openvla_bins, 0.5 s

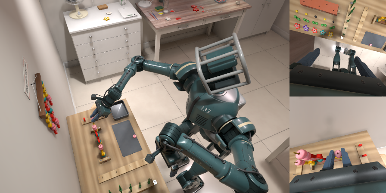R -299 126 1192, -65 67 35, -39 -70 61, 22. L 83 259 828, 0 65 76, -41 -69 59, 110. Base. Camera 1165, 0 -65 -76

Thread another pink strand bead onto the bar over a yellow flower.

124 142 142 128 128 128 38 128 128 128 128 128 128 255 128 128 128
